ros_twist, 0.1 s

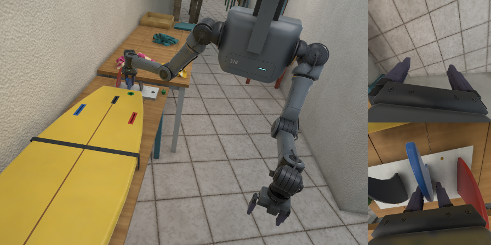R -119 -759 28, 0 0 -100, 26 -97 0, 33. L 599 220 122, 0 0 -100, 0 100 0, 94. Base. Camera 1146 6 855, -76 -19 -61, -34 93 13

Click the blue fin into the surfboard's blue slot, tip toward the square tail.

right_twist: {linear: {x: 0.000, y: 0.002, z: -0.005}, angular: {x: 0.00, y: 0.00, z: 0.00}}
right_gripper: {position: 0.000}
left_twist: {linear: {x: 0.000, y: 0.000, z: 0.000}, angular: {x: 0.00, y: 0.00, z: 0.00}}
left_gripper: {position: 0.094}
cmd_vel: {linear: {x: 0.000, y: 0.000}, angular: {z: 0.00}}
